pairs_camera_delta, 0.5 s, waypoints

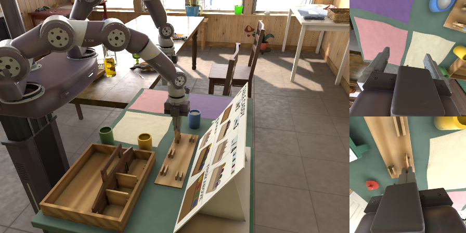R 12 46 1104, 2 86 52, -96 -12 24, 5. L -33 -179 1240, 2 85 52, -21 51 -83, 94. Base. Camera 1538, -2 -85 -52

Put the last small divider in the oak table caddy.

R: position x=-9 y=-52 z=-47 rotation rx=+0.0 ry=-5.1 rz=-2.9 grip=-5 | L: position x=+0 y=+0 z=+0 | base forward=+0 left=+0 turn_left=+0.0
